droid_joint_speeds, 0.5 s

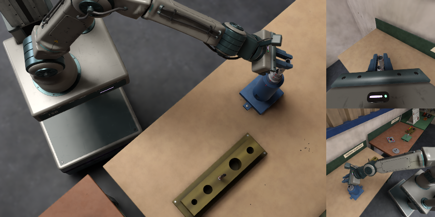R joints -76 26 -20 92 51 11 134, 404 621 358, 39 73 -56, 88 -47 1, 17. Torso joints 480. Camera 646 108 1478, -23 12 -97, 42 91 1

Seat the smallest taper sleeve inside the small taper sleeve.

[-0.01, 0.06, 0.03, -0.02, 0.02, -0.05, 0.01, 1.00, 0.000]
